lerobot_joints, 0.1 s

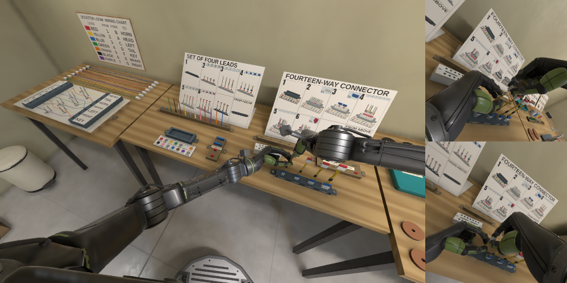R joints 93 58 -110 121 38 -71 100, 492 -246 954, 11 5 -99, 94 -34 9, 0, tips 16 38 125, 17 56 126, 7 44 65, -10 42 58, -22 41 52. L joints 38 -1 -67 57 -11 14 133, 493 -238 903, -17 -98 -5, -98 17 0, 7, tips 15 -35 125, 24 -57 126, 7 -57 126, -10 -40 66, -22 -39 59. Torso joints 460. Base. Head 6 49. Camera 101 5 1426, 65 7 -75, 10 -99 0
{"right_j1.pos": 93.2, "right_j2.pos": 57.7, "right_j3.pos": -110.3, "right_j4.pos": 121.2, "right_j5.pos": 37.8, "right_j6.pos": -70.5, "right_j7.pos": 99.9, "right_grip.pos": 0, "right_thumb_x.pos": 15.5, "right_thumb_y.pos": 37.6, "right_thumb_z.pos": 124.7, "right_index_x.pos": 16.6, "right_index_y.pos": 55.9, "right_index_z.pos": 126.2, "right_middle_x.pos": 6.8, "right_middle_y.pos": 44.4, "right_middle_z.pos": 64.7, "right_ring_x.pos": -10.2, "right_ring_y.pos": 42.5, "right_ring_z.pos": 57.6, "right_little_x.pos": -21.7, "right_little_y.pos": 41.4, "right_little_z.pos": 51.9, "left_j1.pos": 38.3, "left_j2.pos": -1.1, "left_j3.pos": -66.6, "left_j4.pos": 57.5, "left_j5.pos": -11.0, "left_j6.pos": 13.5, "left_j7.pos": 133.2, "left_grip.pos": 7, "left_thumb_x.pos": 15.2, "left_thumb_y.pos": -35.2, "left_thumb_z.pos": 124.9, "left_index_x.pos": 23.9, "left_index_y.pos": -57.3, "left_index_z.pos": 126.0, "left_middle_x.pos": 6.5, "left_middle_y.pos": -57.3, "left_middle_z.pos": 125.7, "left_ring_x.pos": -9.9, "left_ring_y.pos": -40.0, "left_ring_z.pos": 65.8, "left_little_x.pos": -21.6, "left_little_y.pos": -39.0, "left_little_z.pos": 59.5, "t1.pos": 460.2, "forward.pos": 0.0, "left.pos": 0.0, "turn_left.pos": 0.0, "pan.pos": 6.0, "tilt.pos": 48.7}

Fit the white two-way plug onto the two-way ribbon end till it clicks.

{"right_j1.pos": 93.0, "right_j2.pos": 56.7, "right_j3.pos": -109.8, "right_j4.pos": 120.9, "right_j5.pos": 38.7, "right_j6.pos": -72.5, "right_j7.pos": 101.4, "right_grip.pos": 0, "right_thumb_x.pos": 16.6, "right_thumb_y.pos": 45.4, "right_thumb_z.pos": 122.4, "right_index_x.pos": 17.8, "right_index_y.pos": 46.7, "right_index_z.pos": 123.3, "right_middle_x.pos": 6.8, "right_middle_y.pos": 44.5, "right_middle_z.pos": 64.6, "right_ring_x.pos": -10.5, "right_ring_y.pos": 41.9, "right_ring_z.pos": 57.4, "right_little_x.pos": -21.3, "right_little_y.pos": 41.0, "right_little_z.pos": 52.1, "left_j1.pos": 38.3, "left_j2.pos": -1.1, "left_j3.pos": -66.6, "left_j4.pos": 57.5, "left_j5.pos": -11.0, "left_j6.pos": 13.5, "left_j7.pos": 133.2, "left_grip.pos": 0, "left_thumb_x.pos": 15.2, "left_thumb_y.pos": -41.2, "left_thumb_z.pos": 123.9, "left_index_x.pos": 23.9, "left_index_y.pos": -50.3, "left_index_z.pos": 125.0, "left_middle_x.pos": 6.6, "left_middle_y.pos": -51.3, "left_middle_z.pos": 124.8, "left_ring_x.pos": -9.9, "left_ring_y.pos": -40.0, "left_ring_z.pos": 65.9, "left_little_x.pos": -21.2, "left_little_y.pos": -38.9, "left_little_z.pos": 58.8, "t1.pos": 460.2, "forward.pos": 0.0, "left.pos": 0.0, "turn_left.pos": 0.0, "pan.pos": 6.0, "tilt.pos": 48.7}
